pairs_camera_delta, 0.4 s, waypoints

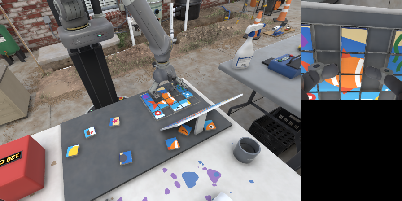R 82 -41 835, 14 70 70, 88 -41 23, 48, tips 0 -37 159, 30 123 159, 0 35 161, -30 116 164. Base. Camera 590, -8 -72 -69

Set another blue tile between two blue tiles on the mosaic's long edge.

position x=-44 y=+14 z=-36 rotation rx=+0.5 ry=+0.0 rz=-0.4 grip=+1 thumb thumb_x=+0 thumb_y=-1 thumb_z=+0 index index_x=+0 index_y=+2 index_z=-2 middle middle_x=+0 middle_y=+1 middle_z=+0 ring ring_x=+0 ring_y=+4 ring_z=-4
